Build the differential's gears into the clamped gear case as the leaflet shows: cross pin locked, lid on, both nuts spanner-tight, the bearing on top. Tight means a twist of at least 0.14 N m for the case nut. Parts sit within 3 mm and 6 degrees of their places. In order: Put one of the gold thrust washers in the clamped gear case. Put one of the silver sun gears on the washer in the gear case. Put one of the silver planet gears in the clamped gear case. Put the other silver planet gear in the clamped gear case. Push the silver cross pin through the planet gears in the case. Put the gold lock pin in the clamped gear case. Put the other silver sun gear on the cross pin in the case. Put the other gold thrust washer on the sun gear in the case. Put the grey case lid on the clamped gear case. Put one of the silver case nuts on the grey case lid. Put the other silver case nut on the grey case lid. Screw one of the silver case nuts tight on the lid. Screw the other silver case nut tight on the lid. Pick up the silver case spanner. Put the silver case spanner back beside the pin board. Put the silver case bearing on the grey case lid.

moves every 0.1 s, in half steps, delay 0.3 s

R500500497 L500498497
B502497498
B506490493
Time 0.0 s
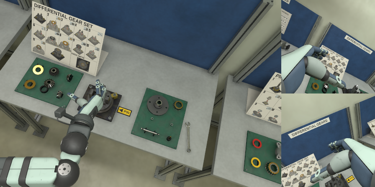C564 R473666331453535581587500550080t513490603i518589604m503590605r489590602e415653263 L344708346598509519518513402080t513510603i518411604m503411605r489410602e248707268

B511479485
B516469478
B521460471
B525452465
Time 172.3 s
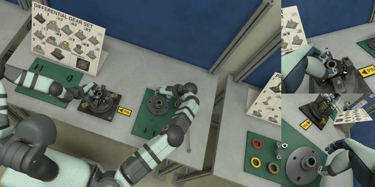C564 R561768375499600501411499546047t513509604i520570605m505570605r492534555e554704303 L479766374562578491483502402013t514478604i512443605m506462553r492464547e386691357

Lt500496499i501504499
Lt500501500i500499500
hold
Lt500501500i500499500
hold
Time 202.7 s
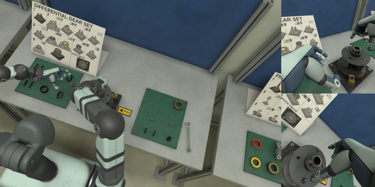C564 R479749374498600504549498587058t513490603i513586605m505537563r492534555e496663299 L438750380566566465453501412039t512496597i513425598m506464562r492466555e337712333

R534504487500484500500t500512494i500492495
R557508481500474500500t500512489i500491490
R575512477500466500500t500511488i500491487
R580514475500462500500t500511491i500491490
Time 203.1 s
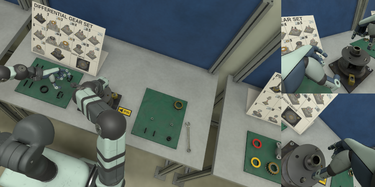C564 R482750373498600503544498590046t513499603i513579605m505537563r492534555e500662298 L438750380566566465453501412039t512496597i513425598m506464562r492466555e337712333

R580516474499460498500t501511496i501491495
R578522474499460498500t501510498i501490498
R576528475500462500500t501505500i501495500
R578534474500462500500i500495500
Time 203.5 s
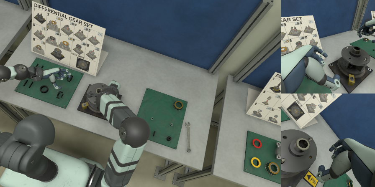C564 R500753368498600503515498599024t513514591i513566592m505537563r492534555e520663292 L438750380566567465453501412039t512496597i513425598m506464562r492466555e337712333

R582540473499460498500i501497500
R582544473499460498500i500497500
R578542474500462500500t500502499
R578542474500462500500t500501499i500498499e566554470
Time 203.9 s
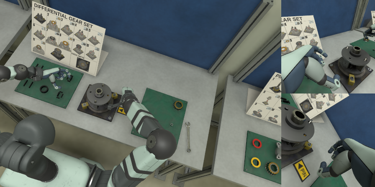C564 R515760364498600502490498599017t514518591i514560591m505537563r492534555e541670285 L438750380566566465453501412039t512496597i513425598m506464562r492466555e337712333

R580542474499460498500t500505498i501494498m500500498r500500499e555552475
R580542474501460497500t500501500i500500501m500500499r500500501
R578544476501460497500i500501501m500500501
R575552477499462498500m500500501r500500501
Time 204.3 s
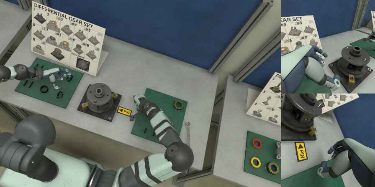C564 R534770358498600501459498591012t514521590i515556590m505537562r492534555e555681278 L438750380566567465453501412039t512496597i513425598m506464562r492466555e337712333

R570562477499466498500
R553562482499474498500
R534552489500484500500
R516530492500492500500
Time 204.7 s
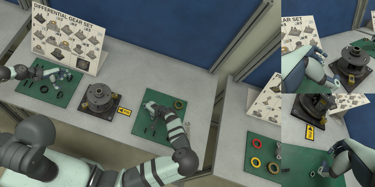C564 R549782354499600501437499578014t514521590i514558592m505537562r492534556e561690279 L438750380566567465453500412039t512496597i513425598m506464562r492466555e337712333

hold
R497498497
hold
hold
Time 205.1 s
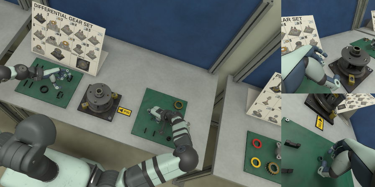C564 R553788353499600501433499574014t514521590i514558592m505537562r492534556e562695281 L438750380566567465453500412039t512496597i513425598m506464562r492466555e337712333

R500500500500506500500
R500502500500514500500
R499504498500522500500
R499504496500528500500
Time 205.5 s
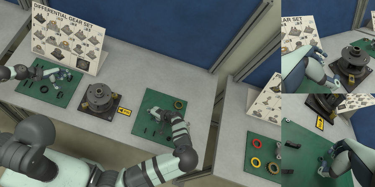C564 R552788353499600501434499575014t514521590i514558592m505537562r492534556e562695281 L438750380566567465453501412039t512496597i513425598m506464562r492466555e337712333

R499506496500530500500
R499508498502532499500
R500508500502532499500
R499508498500528500500
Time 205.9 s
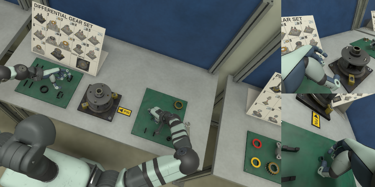C564 R553789353499600501452499588014t514521590i514558592m505537562r492534556e563695279 L438750380566567465453501412039t512496597i513425598m506464562r492466555e337712333

R497510499500520500500
R497514499500512500500
R499518498500506500500
R499520498e504518507
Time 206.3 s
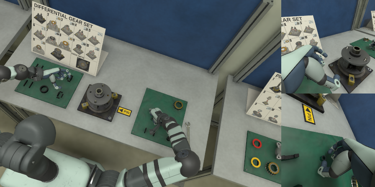C564 R552791353499600501467498594014t514521590i514558592m505537562r492534556e564695278 L438750380566567465453501412039t512496597i513425598m506464562r492466555e337712333

R499512498
R499504498
hold
hold
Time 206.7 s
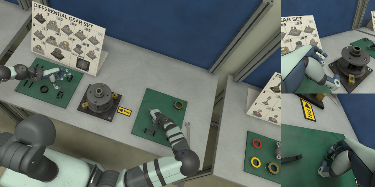C564 R552795353499600502470498595014t514521590i514557591m505537562r492534556e564698278 L438750380566567465453500412039t512496597i513425598m506464562r492466555e337713333

Rt500501500i500499500
Rt500505500i500496500
hold
Ri500496501
Ri500496501
Rt500502501i500496501
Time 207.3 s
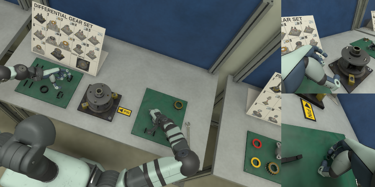C564 R552795353499600502470498595009t514524590i515555591m505537562r492534556e564698279 L438750380566567465453501412039t512496597i513425598m506464562r492466555e337713333

R501502496t500502500i500495500
Rt500503500i500495500
Rt500499500i500499500
Rt500500499i500499499m500500499r500500499
Rt501502498i501497498m500500497r500500497
